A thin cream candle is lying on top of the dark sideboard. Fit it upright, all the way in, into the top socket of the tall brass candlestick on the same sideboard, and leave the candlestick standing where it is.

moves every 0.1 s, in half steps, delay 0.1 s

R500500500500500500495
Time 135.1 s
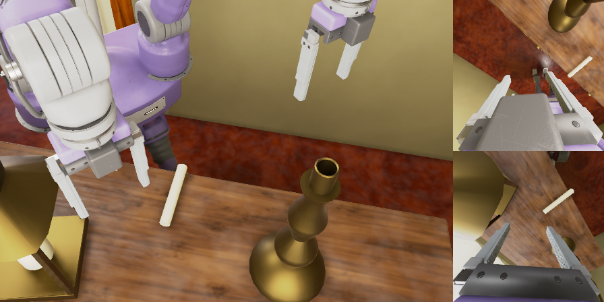C553 R464622323500600500582500557080e408580405 L540609368500600500418500443080e490589442

R504502506500504500500
R510504516500510500491
R520510532500518500500
R529518546500528500495
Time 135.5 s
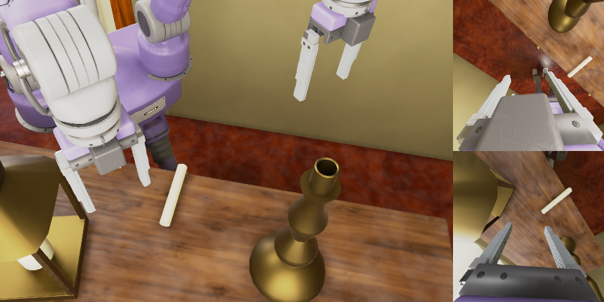C553 R467623326500600500586500550071e407579407 L540609368500600500418500443080e490589442

R533526552500534500500
R533532552500536500496
R531538548500536500500
R529542546500538500495
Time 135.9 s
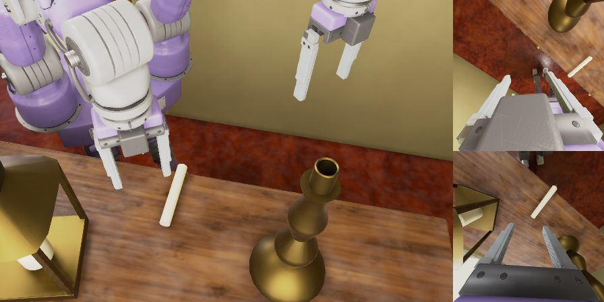C553 R473629337500600499596500527062e404577413 L540609368500600500418500443080e490589442

R527548542502538500500
R523554538502536498496
R518558530500536498500
R514560524500536500495
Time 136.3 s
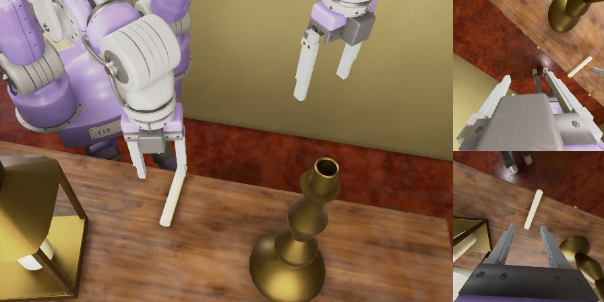C553 R478641345500600500600500499053e402576416 L540609368500600500418500443080e490589442

R510554516502530500500
R506540508502522500500
R502524502500512500500
hold
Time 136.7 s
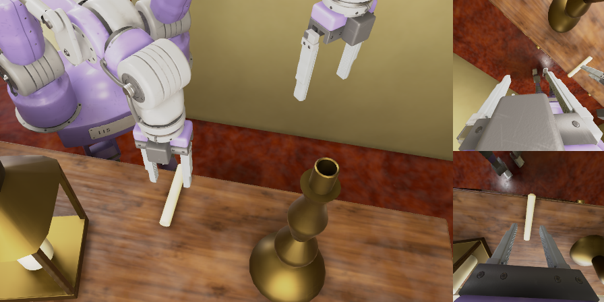C553 R480650347500600500598500482048e403576416 L540609368500600500418500443080e490589442

hold
R500502500
R500516498
R500534498
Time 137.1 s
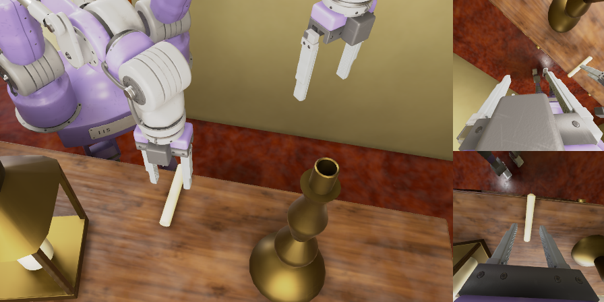C553 R480651347500600500598500482048e403576416 L540609368500600500418500443080e490589442

R502546498
R502552498500500500488
R500540500
R500524500
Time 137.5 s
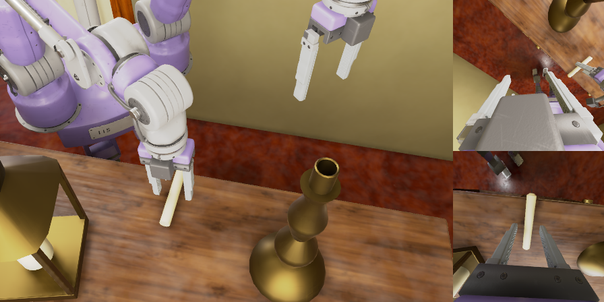C553 R480661347500600500598500482039e404576415 L540610368500600500418500443080e490589442

R500510500
hold
hold
R500500500500500500464
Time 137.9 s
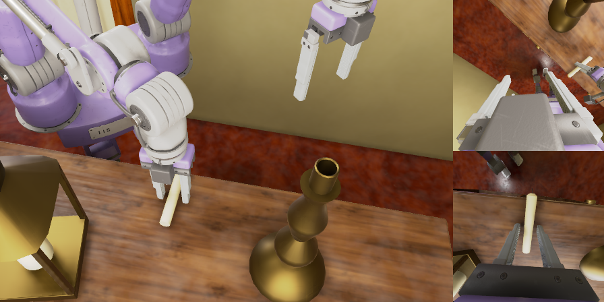C553 R480662347500600500598500482036e405576415 L540609368500600500418500443080e490589442

hold
hold
hold
R500490500
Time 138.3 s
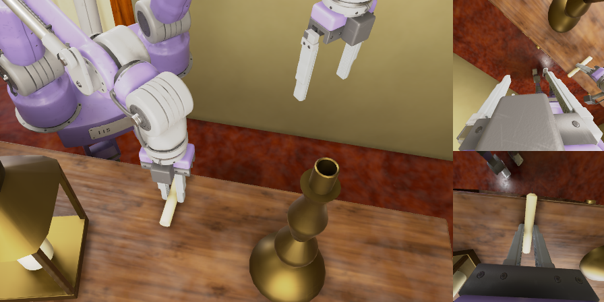C553 R480662347500600500598500482017e405576415 L540609368500600500418500443080e490589442

R500470500
R500456500
R500454500
R500464500
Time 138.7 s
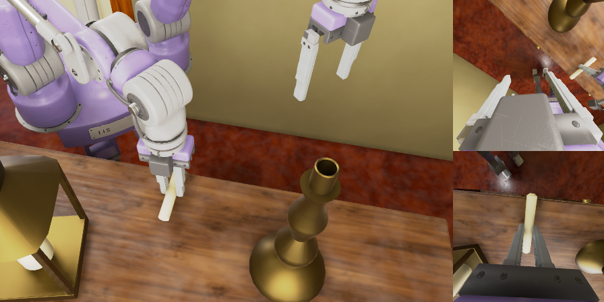C553 R480654347500600500598500482017e404576416 L540609368500600500418500443080e490589442

hold
R500496500
hold
hold
R506488498502504496500
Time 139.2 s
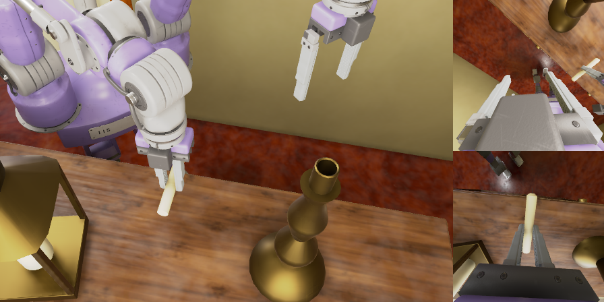C553 R480652347500600500598500482017e403576416 L540609368500600500418500443080e490589442

R512474494506510490500
R520458490510516484500
R526448488514520478500
R528444488514524476500
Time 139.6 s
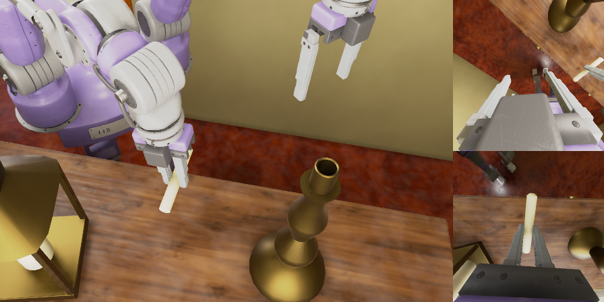C553 R484644345511599506595491471017e404576415 L540609368500600500418500443080e490589442

R528444488514526474500
R530442486514526474500
R530442486516524474500
R530442486516524474500
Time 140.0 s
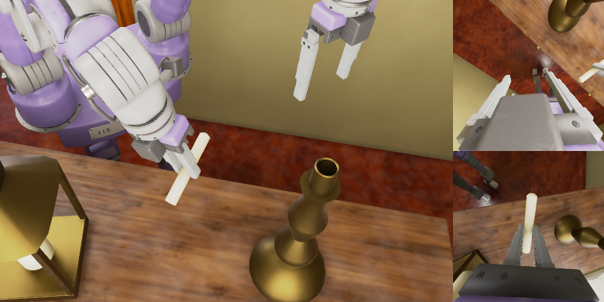C553 R490632342531594513585478453017e404577413 L540609368500600500418500443080e490589442

R528440484516524474500
R528440484514524474500
R528440486514526474500
R528440486516526474500
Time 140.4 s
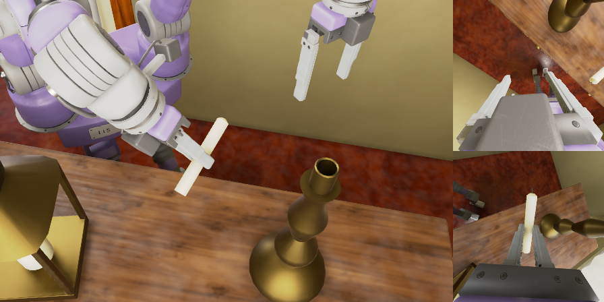C553 R496619339550585515570470435017e404577412 L540609368500600500418500443080e490589442

R528440484516524474500
R530440482514524474500
R528440482514526474500
R528440484516526474500
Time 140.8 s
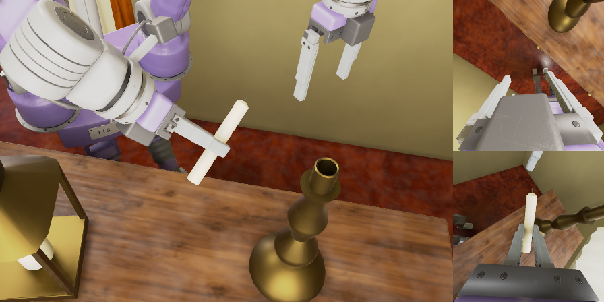C553 R502606335568572513551467420017e403577411 L540609368500600500418500443080e490589442

R528440482516524474500
R530440480514524474500
R530440480514526474500
R528440480516526474500
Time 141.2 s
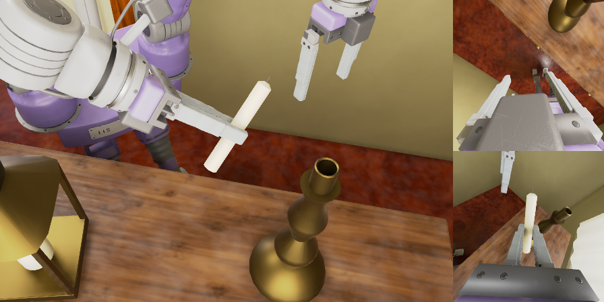C553 R508593331582557506529469409017e403577411 L540610368500600500418500443080e490589442

R528440480516524474500
R530440478514524474500
R532442478514526474500
R534442477514526474500
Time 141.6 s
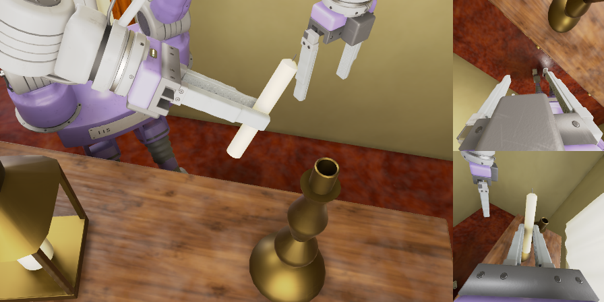C553 R515580326591541496506476403017e403577412 L540609368500600500418500443080e490589442

R534444475514526474500
R536448473516524474500
R540456471516524474500
R548474469514526474500
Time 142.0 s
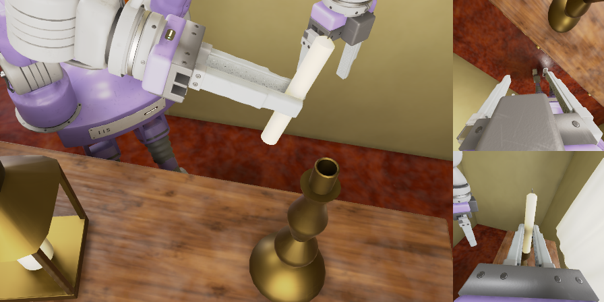C553 R523569321595524482485488402017e404577411 L540609368500600500418500443080e490589442

R554492467514526476500
R550510471510518482500
R540522477506512488500
R522522488504506494500
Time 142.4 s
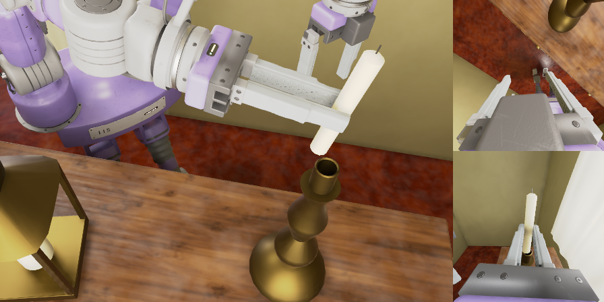C553 R533570315595513470470499405017e407578410 L540610368500600500418500443080e490589442

R508514496
R502506500500500500500
R500502502
hold
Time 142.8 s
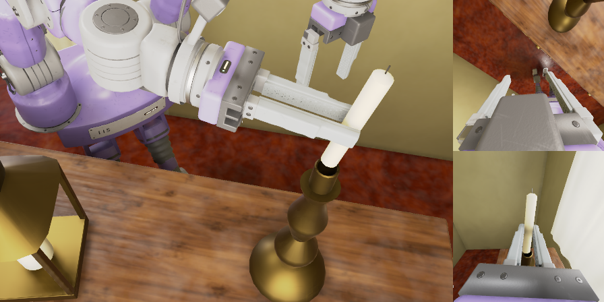C553 R534572314594512470469500405017e407578410 L540609368500600500418500443080e490589442

hold
R500500500
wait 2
R498504496
R494508494
R496510496
R500508498
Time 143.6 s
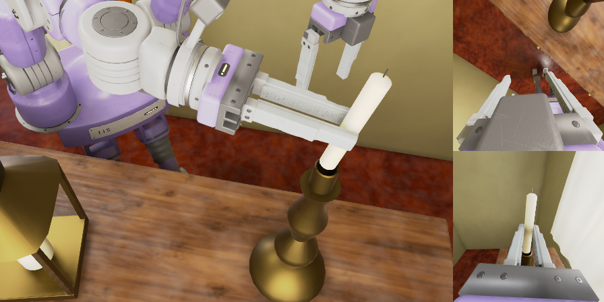C553 R533573313594512470469500405017e407578410 L540609368500600500418500443080e490589442

R504506500
R506506498
R504506498
R500506500
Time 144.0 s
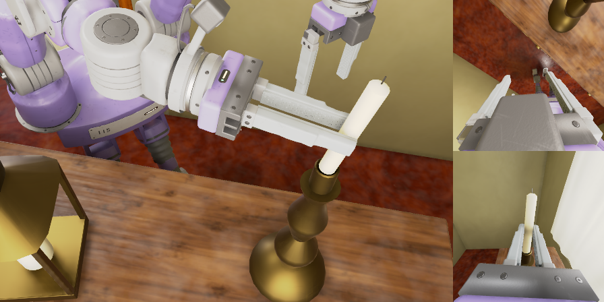C553 R534575313594513470469500405017e407578409 L540609368500600500418500443080e490589442

hold
hold
hold
R498504502498500494500
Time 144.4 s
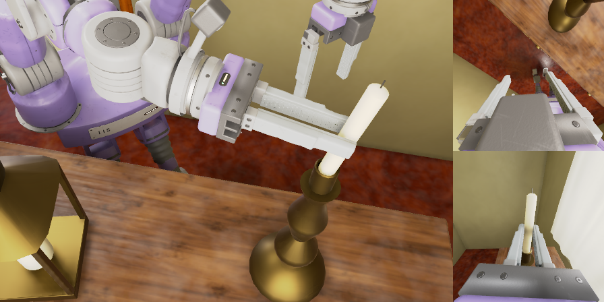C553 R534575313594513470469500405017e407578409 L540609368500600500418500443080e490589442

R494510502496500490500
R494514502496500488500
R494516502496500488500
R494520502496500490500
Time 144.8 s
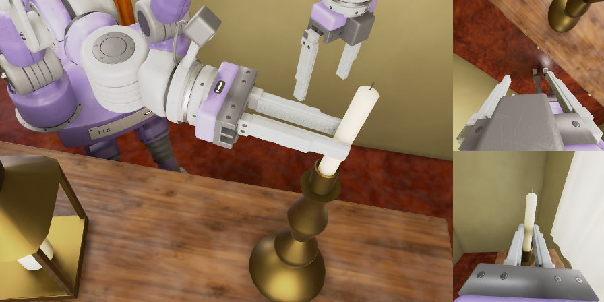C553 R533578314595505469469500405017e405577411 L540609368500600500418500443080e490589442

R496520500498500494500
R498516500
R500512500
R500508500
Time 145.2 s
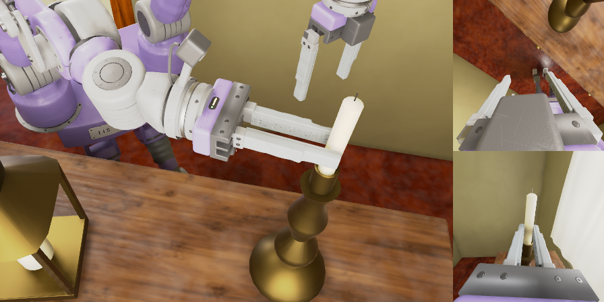C553 R532581314595501469469500405017e405577412 L540609368500600500418500443080e490589442

R500504500500500500500
hold
hold
R500504500500500500531
hold
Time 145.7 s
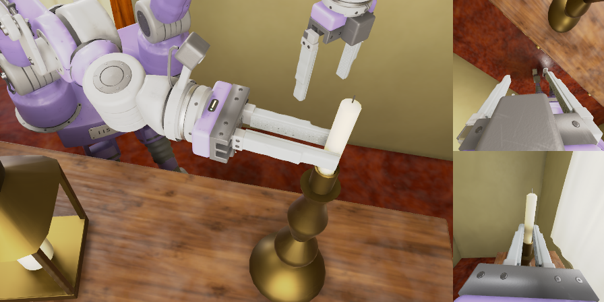C553 R532581314595500469469500405017e405577412 L540609368500600500418500443080e490589442

hold
hold
hold
R500500500
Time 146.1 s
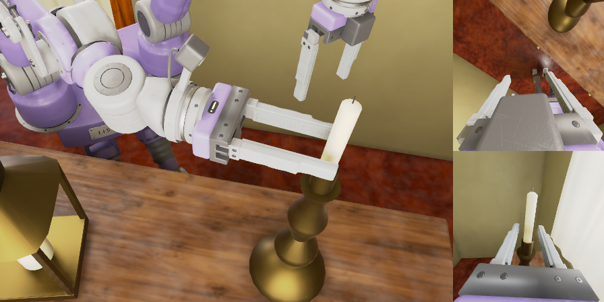C553 R532582314595500469469500405048e405577412 L540609368500600500418500443080e490589442

hold
R490500502
R474498508
R452492517
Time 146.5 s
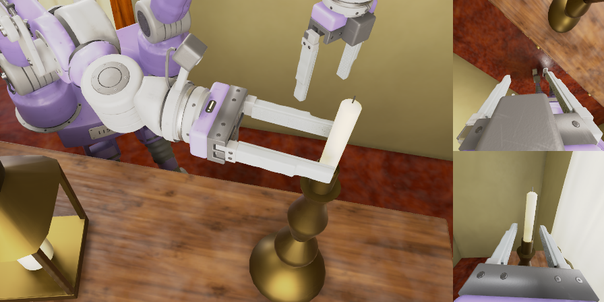C553 R530582314595500469469500405048e403576414 L540610368500600500418500443080e490589442

R434484523
R426478525
R430476523
R448480517
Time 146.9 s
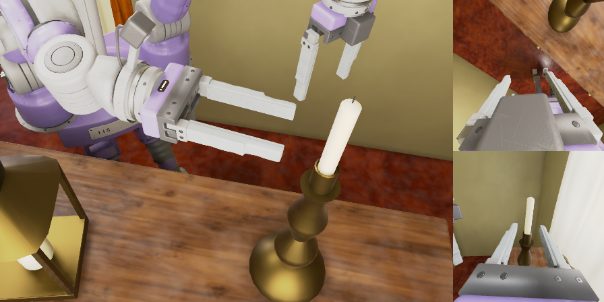C553 R515578319595500469469500405048e395574423 L540609368500600500418500443080e490589442

R468486510
R486492504
hold
hold
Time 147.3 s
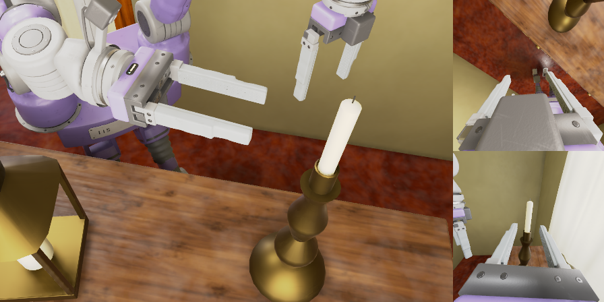C553 R511576321595500469469500405048e393573426 L540609368500600500418500443080e490589442

hold
hold
hold
hold
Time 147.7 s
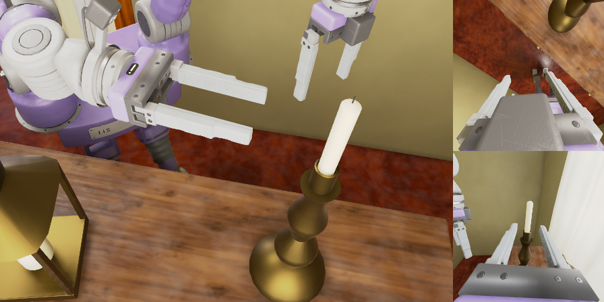C553 R511576321595500469469500405048e393573426 L540609368500600500418500443080e490589442

hold
hold
hold
hold
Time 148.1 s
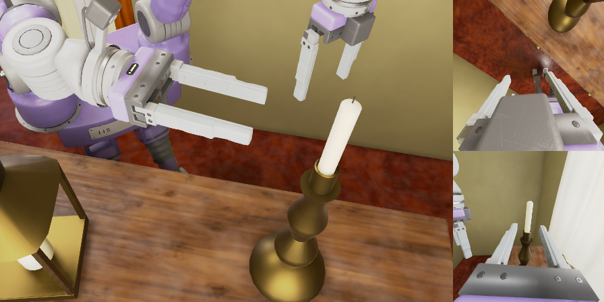C553 R511576321595500469469500405048e393573426 L540609368500600500418500443080e490589442

done
